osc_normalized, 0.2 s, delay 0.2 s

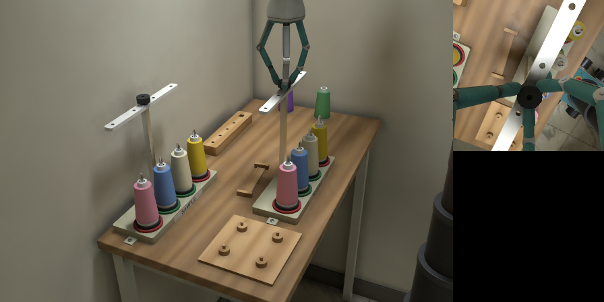R 445 -43 281, 0 0 -100, -100 -9 0, 22, tips 0 -16 198, 16 7 199, -16 9 199. Base. Camera -116 875 714, 54 -68 -50, -79 -61 -4

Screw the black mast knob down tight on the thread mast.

[-0.001, 0.000, -0.002, 0.002, 0.008, -0.666, 0.76, 0.000, 0.000, 0.000, 0.000, 0.000, 0.000, 0.006, -0.004, -0.003, 0.000, 0.000, 0.000]
